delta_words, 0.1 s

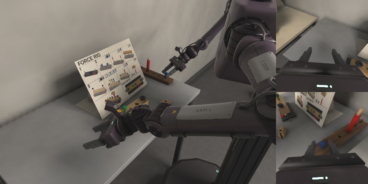R 208 624 1162, -74 60 -30, -37 0 93, 44. L -128 524 500, -80 58 17, 21 0 98, 70. Base. Camera 684, 3 55 83, 100 -5 0

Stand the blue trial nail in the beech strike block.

R right 0 close 40 L right 0 tipaway 0 B500500500
